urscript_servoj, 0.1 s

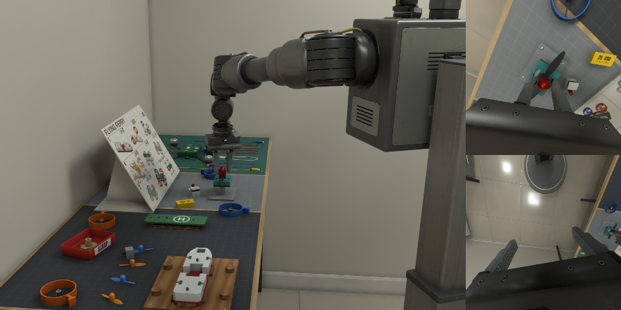R joints 151 17 -116 125 -50 43 -159, 369 -115 475, 0 0 -100, 0 100 0, 110. L joints 80 23 -99 41 -74 3 109, 647 348 94, 0 0 -100, -1 100 0, 34. Torso joints 876. Camera -937 757 619, 92 -26 -28, -27 -96 0
servoj([2.6274, 0.2973, -2.0258, 2.1853, -0.8677, 0.7591, -2.7817]) # right
rq_move(0) # right
servoj([1.3878, 0.4064, -1.7258, 0.7122, -1.2961, 0.0553, 1.9086]) # left
rq_move(177) # left
set_torso([0.876])

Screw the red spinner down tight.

servoj([1.3871, 0.4066, -1.7245, 0.7117, -1.2963, 0.0542, 1.9215]) # left
rq_move(225) # left
